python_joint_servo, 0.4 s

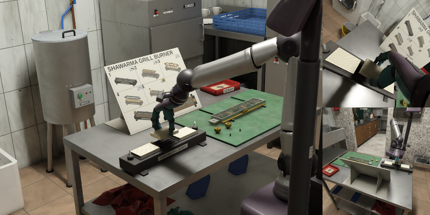R joints 24 13 51 104 -36 37 41, 521 163 97, 0 0 -100, 100 10 0, 51, tips 15 13 124, 24 80 125, 6 80 125, -10 43 56, -22 42 51. Torso joints 479. Base. Camera -673 1021 751, 76 -54 -36, -59 -80 -5
arm.servo_j([0.415, 0.222, 0.897, 1.817, -0.626, 0.641, 0.721])
arm.gripper.move(0.051)
arm.move_thumb(0.015, 0.013, 0.124)
arm.move_index(0.024, 0.080, 0.125)
arm.move_middle(0.006, 0.080, 0.125)
arm.move_ring(-0.010, 0.043, 0.056)
arm.move_little(-0.022, 0.042, 0.051)
torso.move(0.479)
base.move(0.000, 0.000, 0.000)

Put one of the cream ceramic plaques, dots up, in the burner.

arm.servo_j([0.406, 0.234, 0.877, 1.853, -0.655, 0.596, 0.740])
arm.gripper.move(0.036)
arm.move_thumb(0.015, 0.028, 0.122)
arm.move_index(0.024, 0.073, 0.124)
arm.move_middle(0.005, 0.073, 0.123)
arm.move_ring(-0.010, 0.043, 0.055)
arm.move_little(-0.021, 0.041, 0.052)
